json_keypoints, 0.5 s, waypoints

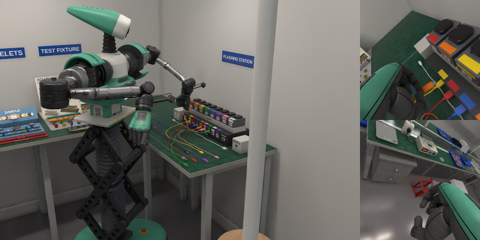R 377 -359 250, 0 0 -100, 26 -97 0, 8, tips 18 30 107, 18 64 108, 6 44 74, -10 40 66, -21 39 60. L 207 508 126, 5 4 -100, 69 -72 0, 0, tips 18 -40 106, 19 -54 108, 6 -45 63, -10 -43 56, -22 -42 51. Base. Camera 935 -1410 763, -35 88 -32, 93 37 0
{"right": {"points": [376.7, -358.5, 370.5, 372.8, -345.1, 250.5, 380.3, -372.5, 250.5], "thumb": [17.6, 30.3, 106.6], "index": [17.6, 63.7, 108.0], "middle": [6.5, 43.6, 74.2], "ring": [-9.8, 40.1, 66.4], "little": [-21.1, 39.4, 59.9]}, "left": {"points": [201.1, 502.7, 245.9, 213.5, 500.4, 126.1, 199.6, 514.8, 126.1], "thumb": [18.1, -40.1, 105.9], "index": [18.9, -53.7, 108.3], "middle": [6.5, -44.6, 63.0], "ring": [-10.4, -42.7, 55.8], "little": [-21.9, -41.7, 50.8]}, "base": [0.0, 0.0, 0.000]}

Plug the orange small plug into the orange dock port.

{"right": {"points": [376.7, -358.4, 370.8, 372.9, -345.1, 250.8, 380.4, -372.3, 250.9], "thumb": [17.5, 30.2, 106.6], "index": [17.4, 63.4, 107.9], "middle": [6.5, 43.7, 74.4], "little": [-20.8, 39.4, 60.0]}, "left": {"points": [193.8, 549.2, 233.4, 206.9, 548.9, 113.7, 191.2, 561.2, 113.6], "thumb": [21.4, -61.7, 89.7], "index": [23.9, -31.9, 90.7], "middle": [6.5, -44.1, 63.5], "ring": [-10.6, -43.0, 55.6], "little": [-21.5, -41.6, 50.8]}}
